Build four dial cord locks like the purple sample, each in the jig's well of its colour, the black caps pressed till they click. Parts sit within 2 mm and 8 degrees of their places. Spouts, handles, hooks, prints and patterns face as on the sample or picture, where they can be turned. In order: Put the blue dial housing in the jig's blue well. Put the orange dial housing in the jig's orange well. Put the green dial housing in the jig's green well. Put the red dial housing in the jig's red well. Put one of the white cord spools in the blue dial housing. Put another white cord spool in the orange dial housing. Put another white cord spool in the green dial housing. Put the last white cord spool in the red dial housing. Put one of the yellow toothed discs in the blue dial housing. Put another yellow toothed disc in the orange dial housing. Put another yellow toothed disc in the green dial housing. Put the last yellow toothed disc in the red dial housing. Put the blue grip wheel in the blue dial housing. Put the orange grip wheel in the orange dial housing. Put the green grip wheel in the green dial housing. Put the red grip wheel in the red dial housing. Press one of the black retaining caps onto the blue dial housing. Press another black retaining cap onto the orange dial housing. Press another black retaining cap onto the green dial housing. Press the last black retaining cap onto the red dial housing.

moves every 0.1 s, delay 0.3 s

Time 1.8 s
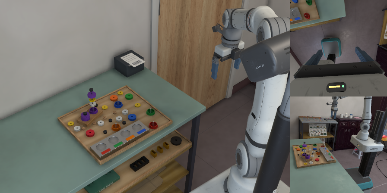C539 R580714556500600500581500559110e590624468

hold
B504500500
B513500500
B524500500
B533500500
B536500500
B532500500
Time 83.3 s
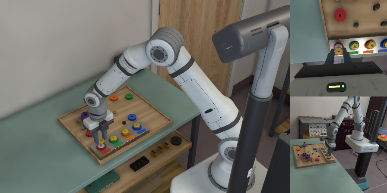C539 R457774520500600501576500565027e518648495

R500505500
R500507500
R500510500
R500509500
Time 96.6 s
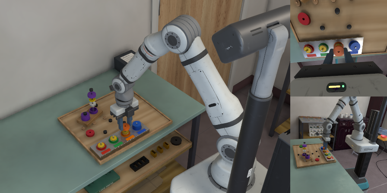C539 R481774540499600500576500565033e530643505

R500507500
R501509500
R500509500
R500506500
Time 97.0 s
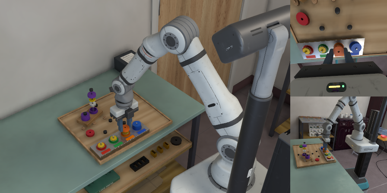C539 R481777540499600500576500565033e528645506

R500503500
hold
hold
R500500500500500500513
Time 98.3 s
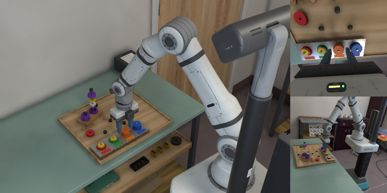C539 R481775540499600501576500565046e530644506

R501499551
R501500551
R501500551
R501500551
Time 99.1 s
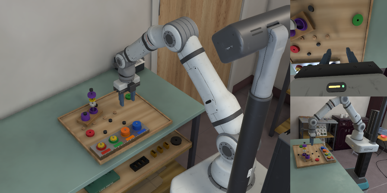C539 R482771582499600500576500565049e531657528

R501517535
R501521518
R500516506
R499507501
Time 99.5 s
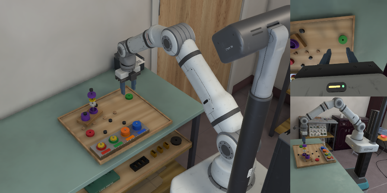C539 R482774603499600500576500565049e530670539

hold
hold
hold
hold
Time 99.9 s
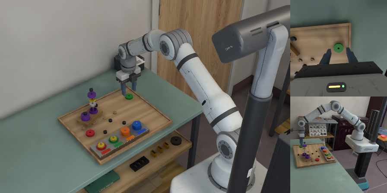C539 R482780606499600501576500565049e529674541

R500509500500500500496
R500517500
R500516500
R501509499
R501504499
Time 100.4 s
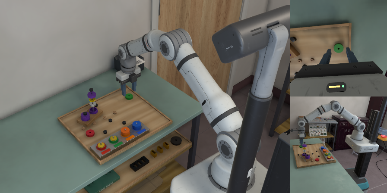C539 R482783606499600501576500565049e529676542

hold
hold
R500499500500500500484
hold
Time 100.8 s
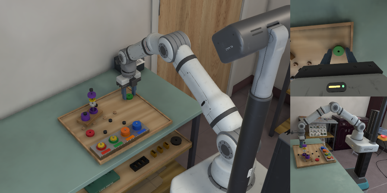C539 R482786606499600501576500565045e528677542

hold
hold
hold
hold
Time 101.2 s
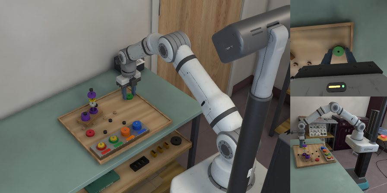C539 R482786606499600501576500565036e528677542

R500497500500500500493
R500487498
R499476493
R496472477
R493475460
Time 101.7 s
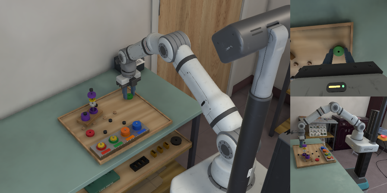C539 R482784606499600501576500565035e529675541

R492484450
R492493447
R491498446
R491499446
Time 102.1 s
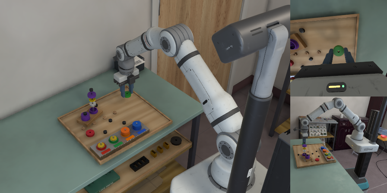C539 R479774591499600501576500565035e529662531

R491500446
R491500446
R491500446
R491500445
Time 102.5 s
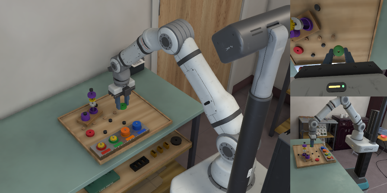C539 R476774567499600501576500565035e527653519

R491500446
R491499449
R493499459
R495500471
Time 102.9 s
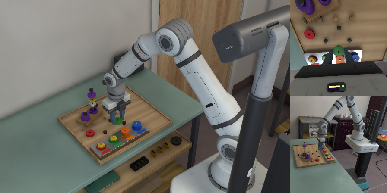C539 R472774543499600501576500565035e525647507

R498500485
hold
hold
hold
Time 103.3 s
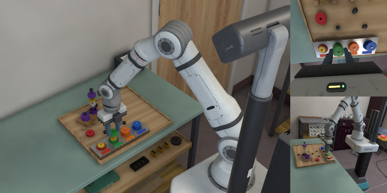C539 R469774530499600501576500565035e524645500

R499500500
hold
R500501500
R500503500
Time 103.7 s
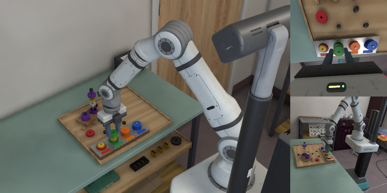C539 R469774530499600500576500565035e524645500

R500504500
R500504500
R500506500
R501509500
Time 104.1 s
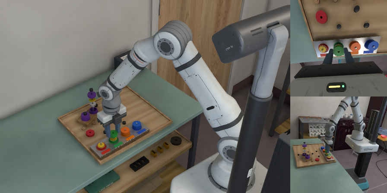C539 R469775530499600500576500565035e523646500

R500510500
R500508500
R500504500
hold
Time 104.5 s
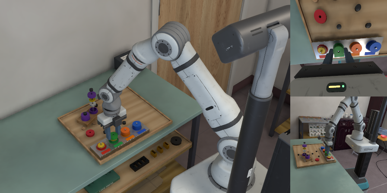C539 R469778530499600500576500565035e522647501

hold
R500500500500500500511
hold
hold
hold
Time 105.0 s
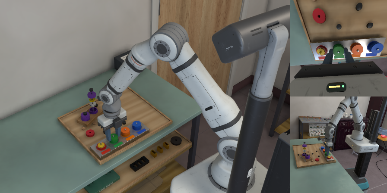C539 R469779530499600501576500565035e521648502

R500495500
R499487500
R490483505500501500500
R475487512500502499503
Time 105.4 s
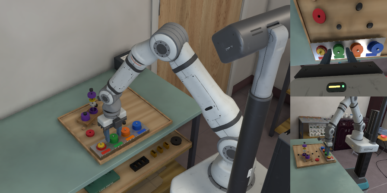C539 R469779530499600500576500565046e521648501

R464494518500503499500
R460498520500503500500
R461502519500504501500
R463508517500503501500
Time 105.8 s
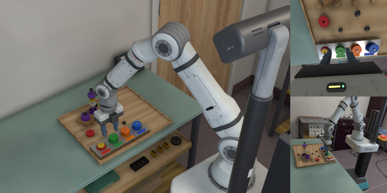C539 R462774533500600501577500563046e519650502

R472513513500503500500
R485516508
R495512503
R499506500
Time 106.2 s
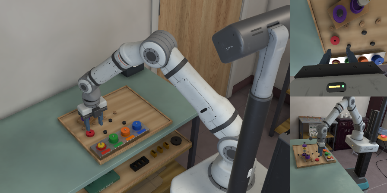C539 R445776541500600500580500560049e510661507

hold
hold
hold
R500508500
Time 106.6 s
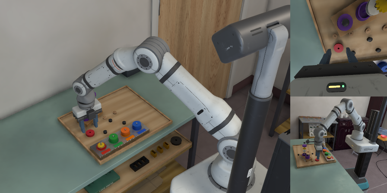C539 R443780542500600500581500559049e508664508

R500516500500501500500
R500516501
R500510500
hold
